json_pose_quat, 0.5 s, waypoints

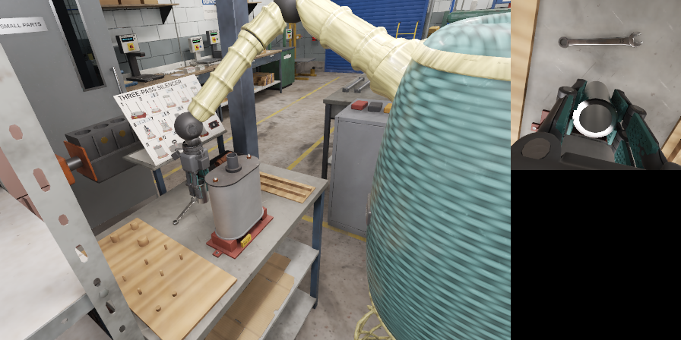R 721 -258 117, 1 1 -100, -27 -96 -1, 38. Base. Camera 240 414 627, 33 -81 -49, -94 -33 -7
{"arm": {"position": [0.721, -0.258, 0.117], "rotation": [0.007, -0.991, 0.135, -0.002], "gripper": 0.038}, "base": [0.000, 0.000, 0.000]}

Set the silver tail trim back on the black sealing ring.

{"arm": {"position": [0.677, -0.246, 0.245], "rotation": [0.003, -0.991, 0.135, 0.000], "gripper": 0.031}}
